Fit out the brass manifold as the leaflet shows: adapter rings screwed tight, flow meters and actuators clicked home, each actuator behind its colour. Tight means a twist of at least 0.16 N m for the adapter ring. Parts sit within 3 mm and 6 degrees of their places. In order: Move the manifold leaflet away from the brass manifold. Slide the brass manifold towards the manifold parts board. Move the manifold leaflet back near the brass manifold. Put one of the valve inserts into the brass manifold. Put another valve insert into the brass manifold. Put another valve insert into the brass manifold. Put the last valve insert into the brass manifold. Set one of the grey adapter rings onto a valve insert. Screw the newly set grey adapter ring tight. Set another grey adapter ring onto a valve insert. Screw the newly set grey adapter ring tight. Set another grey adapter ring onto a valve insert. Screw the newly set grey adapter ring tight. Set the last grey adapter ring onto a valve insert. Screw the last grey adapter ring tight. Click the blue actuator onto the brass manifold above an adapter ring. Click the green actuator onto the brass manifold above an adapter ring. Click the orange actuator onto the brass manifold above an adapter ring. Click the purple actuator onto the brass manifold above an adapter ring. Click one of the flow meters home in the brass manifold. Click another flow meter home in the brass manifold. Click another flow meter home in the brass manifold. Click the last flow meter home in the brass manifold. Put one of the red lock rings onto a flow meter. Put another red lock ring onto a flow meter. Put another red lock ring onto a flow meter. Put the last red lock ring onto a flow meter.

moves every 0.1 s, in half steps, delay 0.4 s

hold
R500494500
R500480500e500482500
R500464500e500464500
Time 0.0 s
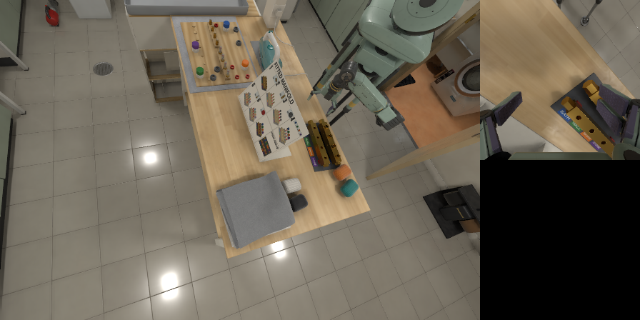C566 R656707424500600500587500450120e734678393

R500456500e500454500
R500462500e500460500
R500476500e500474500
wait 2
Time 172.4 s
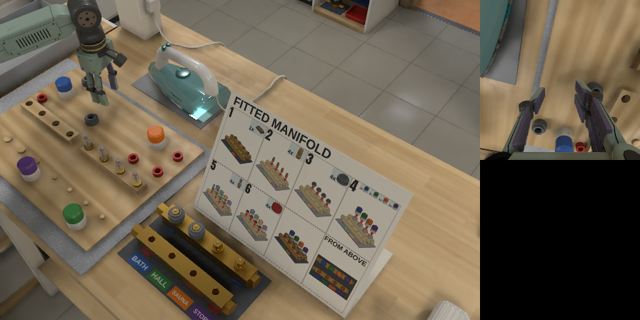C550 R411731504500600500459500409053e332687462

R482506470500460500500
R484516476498464500500
R488522482498470500500
R494516490500482500500
R498506496500494500500
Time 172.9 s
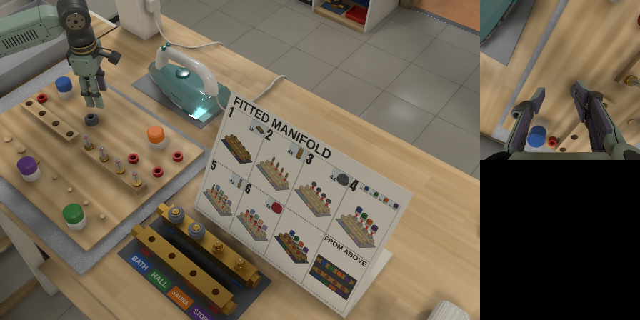C550 R406728497500600501490501401053e326683461

hold
hold
R496490496500492500500
R494482490500482500500
R490482486500474500500
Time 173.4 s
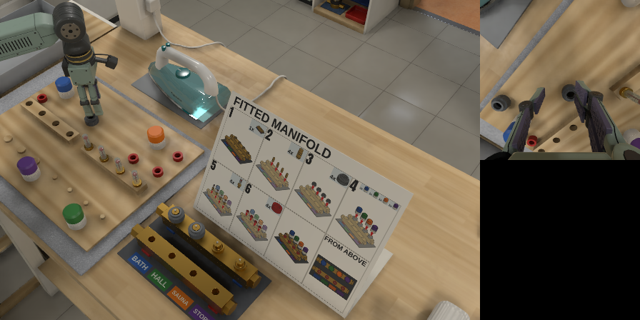C550 R404732494500600501508501400053e321683460

R490490484500470500500
R488498484500470500500
R488504482500470500500
R490514486500474500500
R492518490500478500500
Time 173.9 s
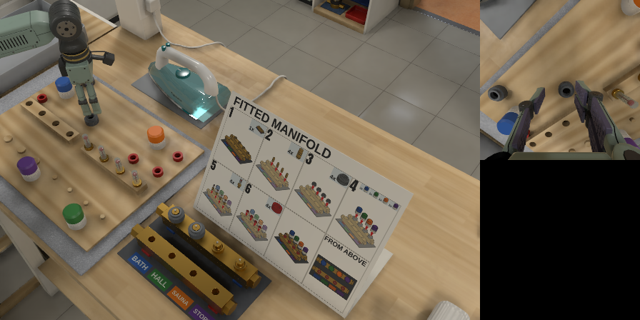C550 R403729492500600501521501402053e320682459

R496514494498486500500
hold
hold
hold
R502514500
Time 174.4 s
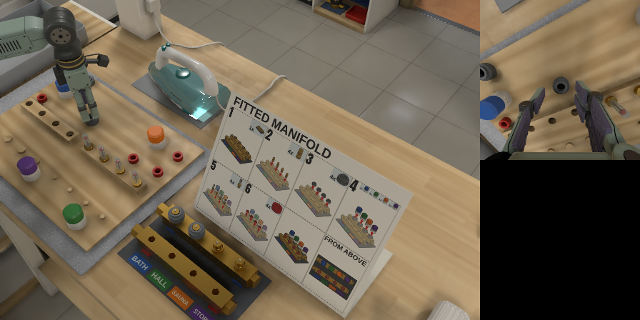C550 R400731489500600501543501410053e316680457

R502528500
R502534500
R502530500
R500520500
R500514500
R500508500
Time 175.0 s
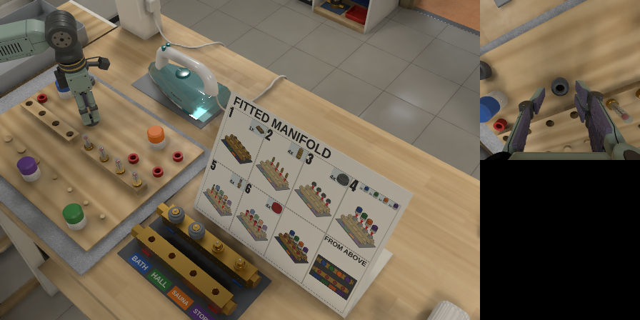C550 R400734488500600500544500410053e316682458

hold
R500500500
R500500500500500500460
R500500500500500500460
R500500500500500500460
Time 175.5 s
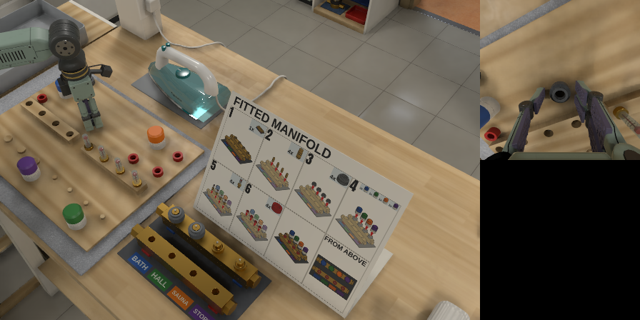C550 R401739488500600500544500410053e316684458

R500500500500500500460
R500500500500500500460
R500500500500500500465
hold
hold
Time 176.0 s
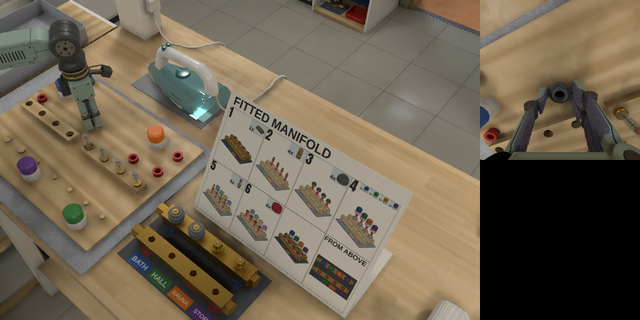C550 R401739488500600500544500410038e316684458

R500496500
R502478498
R508456492500498500500
R528448468500486500500
R550450442502474500500
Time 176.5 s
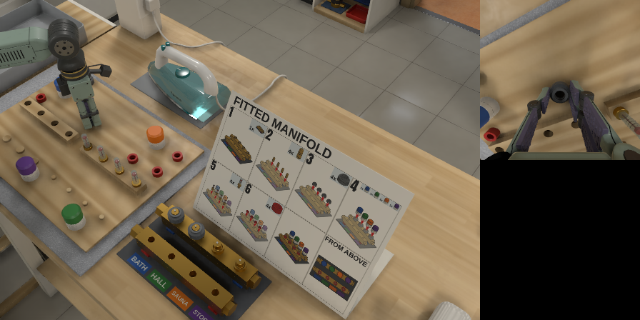C550 R401739488500600500544500410034e316684458

R566462424500468500500
R572468418500468500500e554478504
R576474414500468500500e562494510
R576480414500468500500
R578482412498468498500e570494506
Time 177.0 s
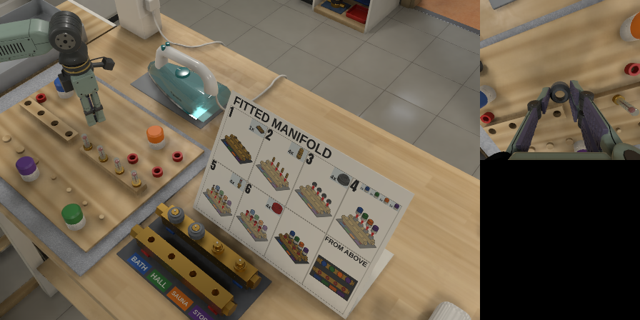C550 R407729480500600501554501416034e319678457

R578484412498468498500e576500506
R578488412498470500500e580496500
R578488412500470500500e586498498
R578488410500468498500e590506496
R578490410500468498500e590498488
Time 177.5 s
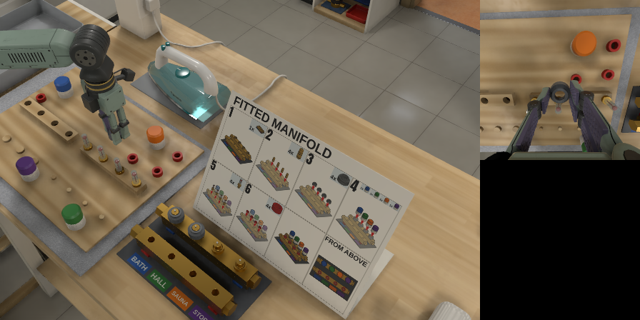C550 R427723457500600501576501435034e336673458

R578494414500470500500
R580492410500468500500e594494472
R578494412500468498500e594510472
R578496414500468498500e592508466
R578498410500468498500
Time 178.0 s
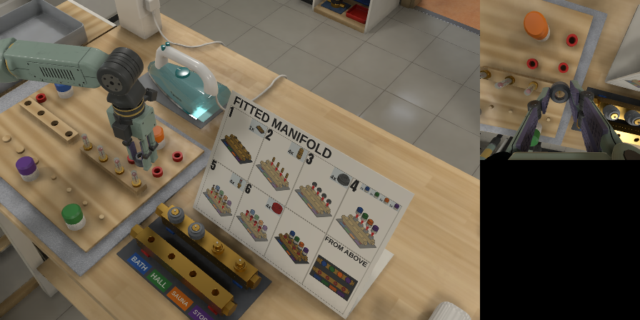C550 R447720434499600501591501459034e358673457

R578498410500468498500
R578500410500468498500
R580502412500466498500
R576506416500464498500
R572510418500464498500
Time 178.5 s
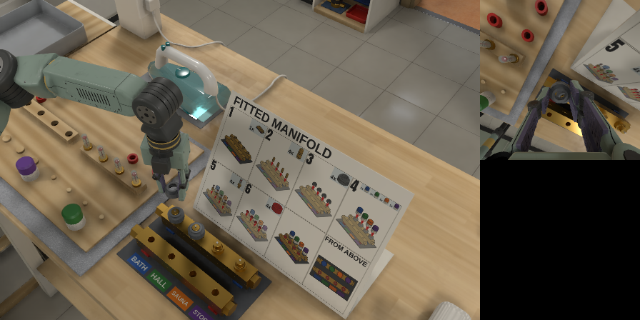C550 R466719411499600501599501486034e382672447

R556516436500470498500
R538520458500478498500
R518514482500486498500
hold
hold
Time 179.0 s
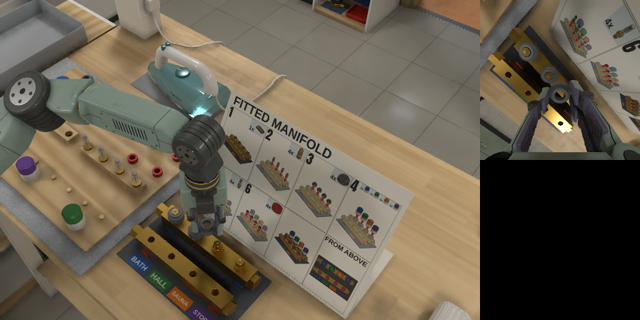C550 R485720389499600501599501516034e404671429

R500500502
R500502502
R502512502
R500522502
R500530502
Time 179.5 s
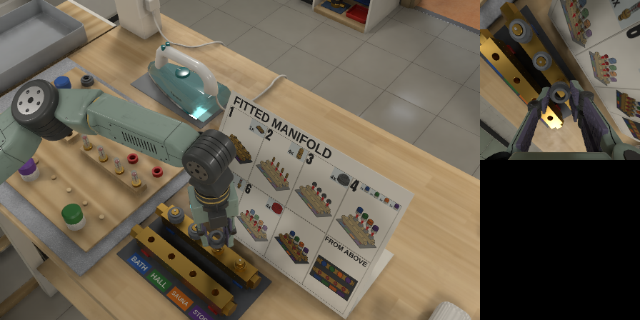C550 R489722385500600501597500525034e408672424

R500530502
R500526500
R500518500
hold
hold
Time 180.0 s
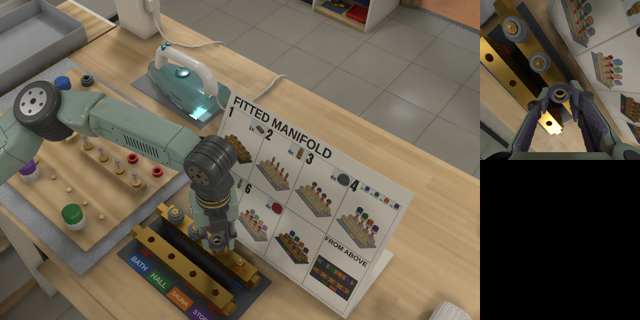C550 R489727386500600501597500524034e408674425

R500506502500542500500
R500506502500586500500
R500506502500606500500
R500506502500610500500
R500506502500612500500
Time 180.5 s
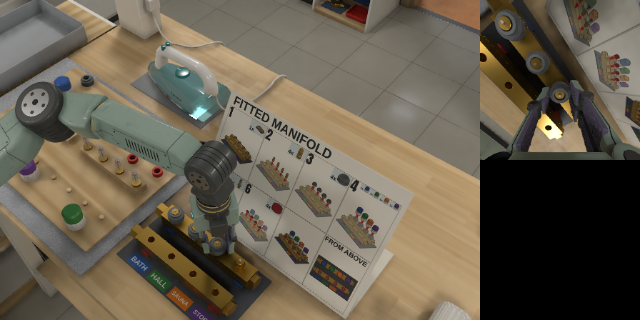C550 R489730385500600500598500522034e409675426

R500506502500610500500
R500506502500608500500
R500506502500610500500
R500506502500612502500
R502506502500610502500
